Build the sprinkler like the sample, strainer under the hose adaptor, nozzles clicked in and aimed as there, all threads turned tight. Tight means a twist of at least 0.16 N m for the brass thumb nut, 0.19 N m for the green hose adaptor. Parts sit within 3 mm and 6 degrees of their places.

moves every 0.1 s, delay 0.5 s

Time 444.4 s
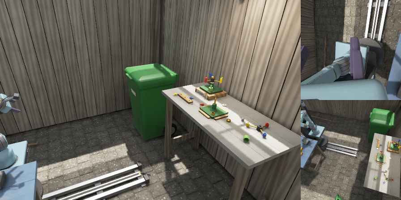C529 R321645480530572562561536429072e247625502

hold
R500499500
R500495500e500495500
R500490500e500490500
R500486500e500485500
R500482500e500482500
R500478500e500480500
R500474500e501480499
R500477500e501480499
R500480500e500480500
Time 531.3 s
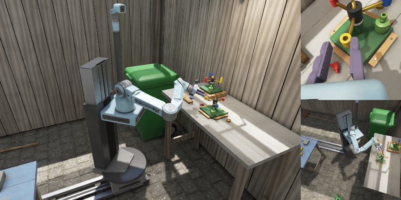C529 R606678590589532466464500407031e534681533

R528497465499483508500e481493480
R528501465499483508500e484497484
R529506465500483508500e489496489
R528509466500483507500e494500494
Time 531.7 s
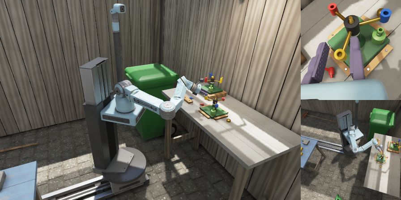C529 R614672581589541480480496402037e528671523

R526510468500483506500e497497497
R525514469500484506503
R524517471499484505500
R522520474499484505500
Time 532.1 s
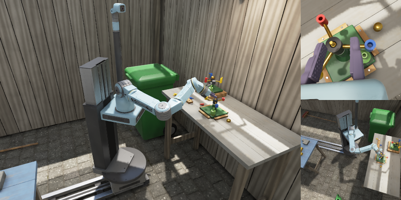C529 R626673566585552501505494400041e522669516

R520523477500485504500
R518525480500485504500
R515526484500486503500
R511523488500489502500
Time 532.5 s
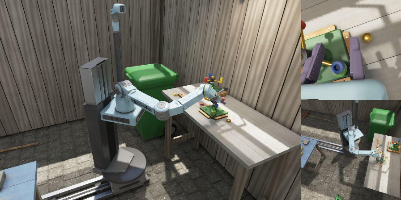C529 R637678552578559521529495405044e522668517

R507523492500491502500
R506521493500491502500
R505518495500492502500
R503510498
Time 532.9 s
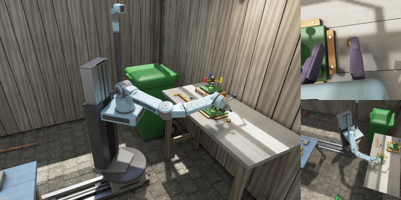C529 R645689543568564537550498413044e530672526

hold
hold
hold
R499508505500500500496
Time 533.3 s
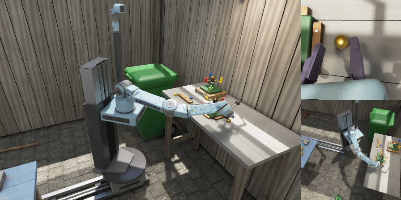C529 R647698541560565546561500421044e538673536

R499517510500500500495
R500520510
R501516508
R502512506
R503511504
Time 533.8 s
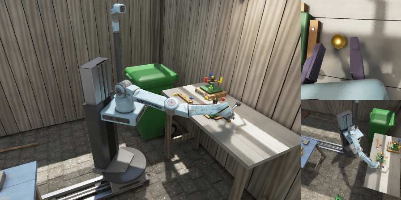C529 R648699541560566546561500421043e538673537

R503507502
hold
R500500500
hold
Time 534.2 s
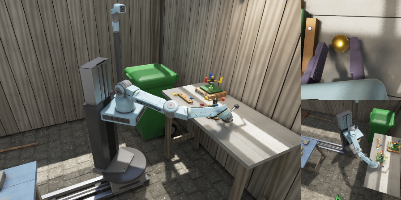C529 R648706544560566546561500421039e538678537

R499500500500501500495
R499500501
R498500502
hold
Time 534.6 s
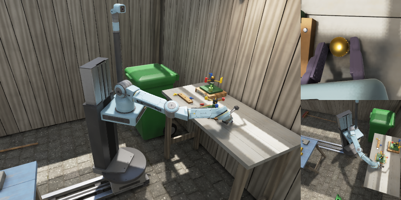C529 R649709545560566546561500421039e538678538

R500500501
hold
R500500501500500500465
hold
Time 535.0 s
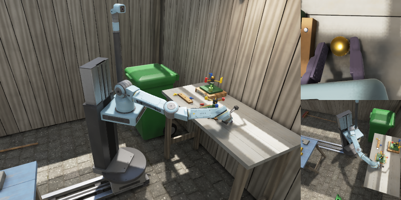C529 R648709546560566546561500421039e537679537

hold
hold
hold
hold
